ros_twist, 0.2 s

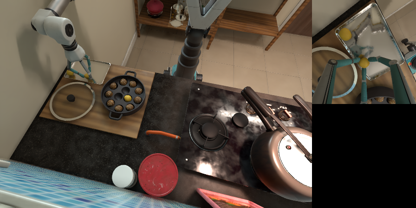R 423 -585 45, 0 -1 -100, -38 92 0, 29, tips 0 -20 199, 18 11 199, -19 11 199. Base. Camera 909 -160 759, -46 -4 -89, -13 99 2

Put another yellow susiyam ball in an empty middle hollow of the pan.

twist: {linear: {x: 0.006, y: 0.026, z: 0.140}, angular: {x: 0.00, y: 0.00, z: 0.00}}
gripper: {position: 0.014}
thumb: {thumb_x: 0.000, thumb_y: 0.000, thumb_z: 0.000}
index: {index_x: 0.000, index_y: 0.000, index_z: 0.000}
middle: {middle_x: 0.000, middle_y: 0.000, middle_z: 0.000}
cmd_vel: {linear: {x: 0.000, y: 0.000}, angular: {z: 0.00}}
